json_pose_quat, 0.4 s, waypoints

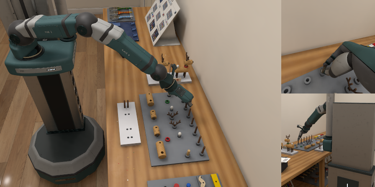R 323 744 887, -27 35 -90, 79 61 0, 0, tips 15 33 125, 17 52 126, 7 43 73. Base. Camera 1053 400 1707, -70 11 -71, 13 99 2
{"arm": {"position": [0.323, 0.744, 0.887], "rotation": [0.203, -0.427, -0.875, -0.101], "gripper": 0.000, "thumb": [0.015, 0.033, 0.125], "index": [0.017, 0.052, 0.126], "middle": [0.007, 0.043, 0.073]}, "base": [0.000, 0.000, 0.000]}

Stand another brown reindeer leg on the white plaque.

{"arm": {"position": [0.324, 0.741, 0.929], "rotation": [0.202, -0.434, -0.873, -0.098], "thumb": [0.016, 0.041, 0.124], "index": [0.017, 0.049, 0.125], "middle": [0.007, 0.043, 0.070]}}
